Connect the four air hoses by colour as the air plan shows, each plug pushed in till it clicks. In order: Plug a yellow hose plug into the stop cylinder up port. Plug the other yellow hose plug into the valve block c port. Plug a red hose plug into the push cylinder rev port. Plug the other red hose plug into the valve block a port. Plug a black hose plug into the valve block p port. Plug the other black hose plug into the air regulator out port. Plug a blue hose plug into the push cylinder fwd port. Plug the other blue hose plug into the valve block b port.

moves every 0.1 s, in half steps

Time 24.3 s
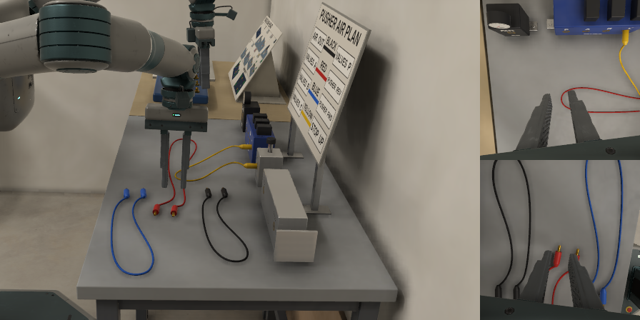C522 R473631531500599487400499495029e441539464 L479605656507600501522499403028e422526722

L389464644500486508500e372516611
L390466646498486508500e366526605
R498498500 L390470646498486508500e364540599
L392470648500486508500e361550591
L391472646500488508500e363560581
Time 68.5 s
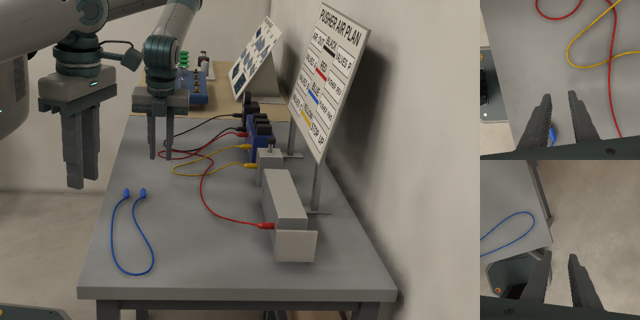C522 R445594454500600500465500406028e380550405 L459632571499599513600500507028e464531640

L449506381498470498500e507506378
L467504425496482501500e502506424
Le501506461
L491500487
L498498498498500500500
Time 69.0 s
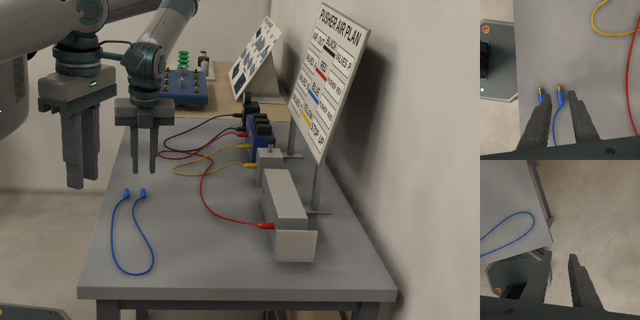C522 R445594454500600500465500406028e380550405 L453633555498599512598500521028e464532625

L498498500
hold
hold
hold
L499498504
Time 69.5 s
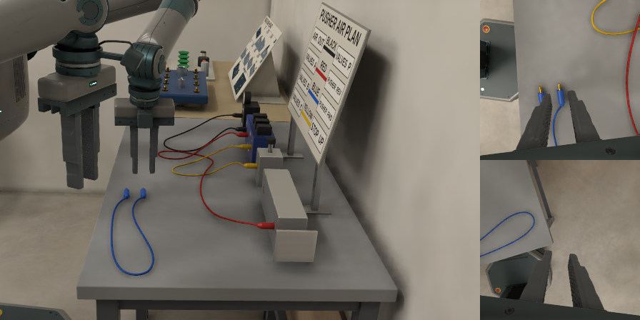C522 R445594454500600500465500406028e380550405 L453633555498599512598500521028e464532625

L497498507
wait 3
L498498502
hold
hold
L500530492
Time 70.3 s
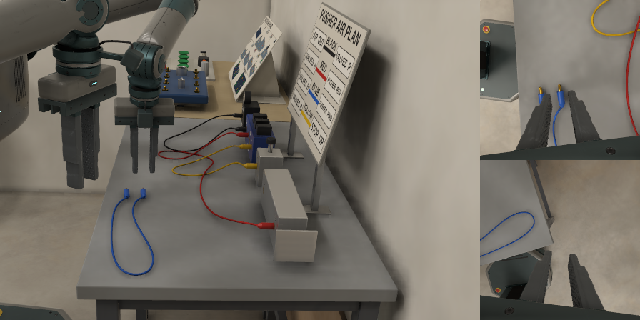C522 R445594454500600500465500406028e380550405 L453633555498599512598500521028e464532625

L503560483500502498500
L503582481
L501578485
L499554494
L498530498
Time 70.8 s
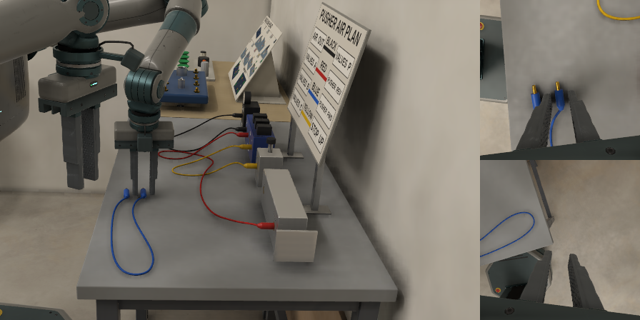C522 R445594454500600500465500406028e380550405 L453646552498599512598499520028e467540620

hold
L498502500500500500472
hold
hold
L498498502
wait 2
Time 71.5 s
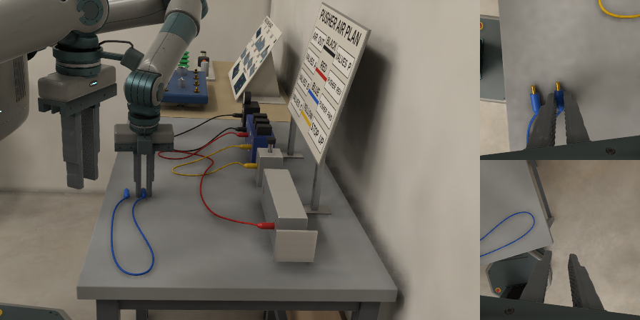C522 R445594454500600500465500406028e380550405 L453647552498599512598499520013e467541619

L507466503500510500500
L515434501500524500500
L533410500500544500500
L549410499500562500500
L565426498500574500500e494476520
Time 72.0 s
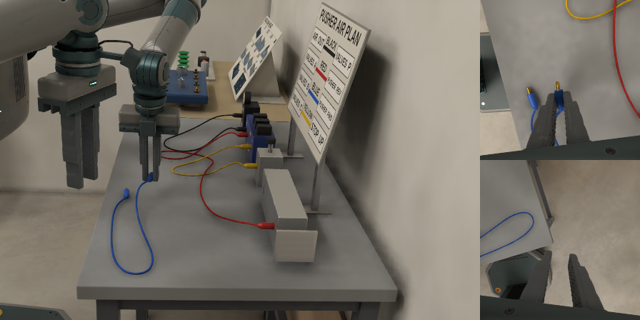C522 R445593454500600500465500406028e380550405 L457636552500599512600499501013e466536622

L578444495500580500500e497488519
L587464496500580500500
L589478495500582500500
L589490495500582498500
L591496495500582498500
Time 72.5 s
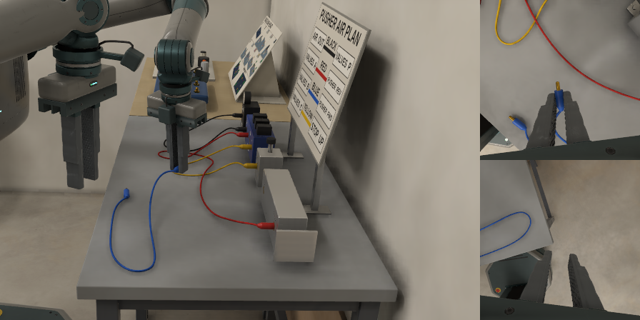C522 R445594454500600500465500406028e380550405 L476628551506599510583500445013e466536626

L591500495500582498500
L591502495500582498500
L593506495500582498500
L595512494500582498500
L599520495500582498500e509540496
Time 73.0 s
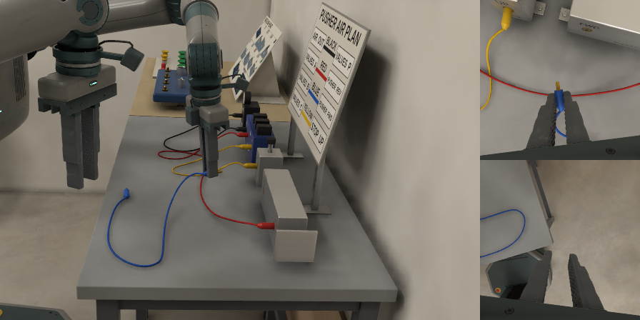C522 R445593454500600500465500406028e380550405 L494630549510599505541500409013e468543628

L601526497500578498500
L596536500500560498500
L584540504500538498500
L558532505500520498500
hold
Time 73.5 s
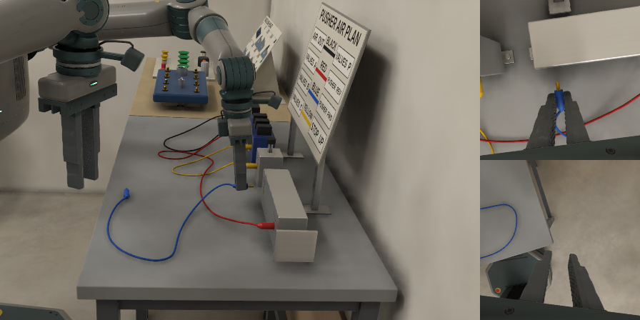C522 R445594454500600500465500406028e380550405 L511637549511599501510500400013e470552626

hold
hold
hold
hold
L509500494
L518500486
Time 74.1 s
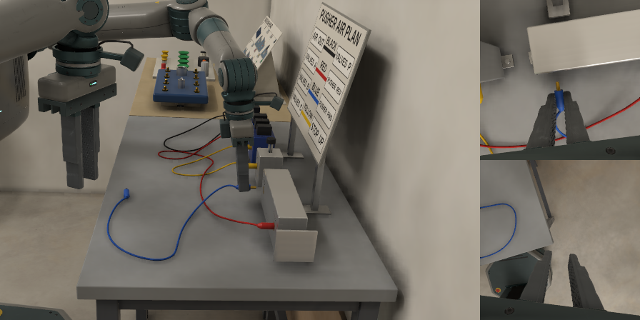C522 R445593454500600500465500406028e380550405 L512637549512599501509500400013e470553626

L524500487502500498500
L525500493
L526498499
L527498505
L530496507
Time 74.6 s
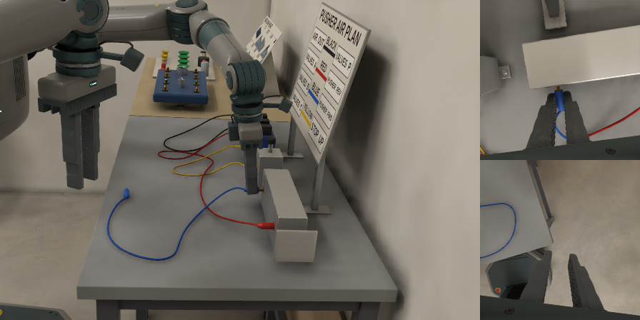C522 R445594454500600500465500406028e380550405 L517637548512599502509501400013e470554621

L532498506
L529498505
hold
L521498504
hold
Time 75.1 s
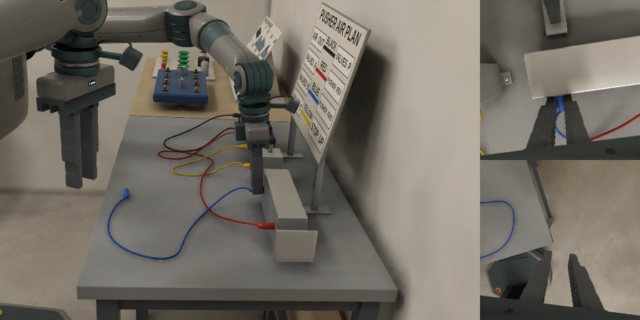C522 R445593454500600500465500406028e380550405 L520637548511599502509501400013e470556620

hold
hold
L507498503
L500498502499498496515
hold
hold
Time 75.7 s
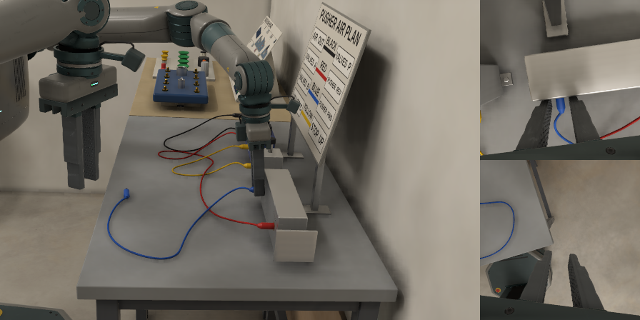C522 R446594454500600500465500406028e380550405 L521638548512599502510500400028e470556620

L494496501
L490490502
L474468503500494498500
L452444503498484498500
L422434505498464500500
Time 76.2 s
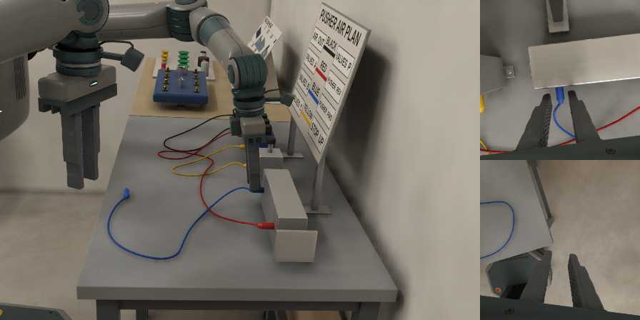C522 R445594454500600500465500406028e380550405 L516633548513599502514500401028e470552622

L398444507498444500500
L384464510500428502500e488446514
L380482511500422502500
L382496512500418502500
L385504514500418502500
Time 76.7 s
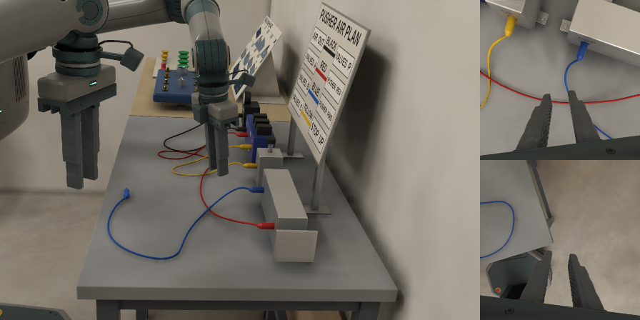C522 R445594454500600500465500406028e380550405 L495627549511599507558499419028e468542625

L387508514500418502500
L388510513498418502500
L388510513498418502500e493476493
L388510513498418502500
L386510512500418502500
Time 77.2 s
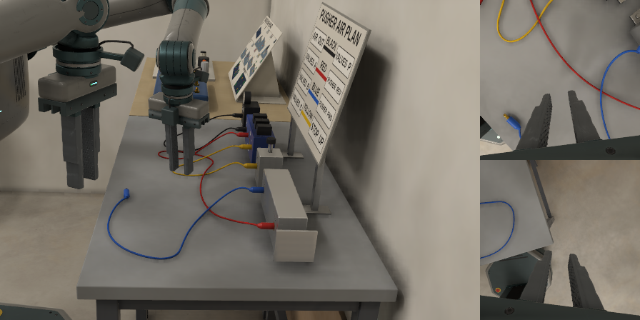C522 R445593454500600500465500406028e380550405 L473629551506599511592499461028e466536625

L384512512500418502500
L378512511500418500500
L374512512498422500500
L378512513498436500500e490478480
L394510512500452502500
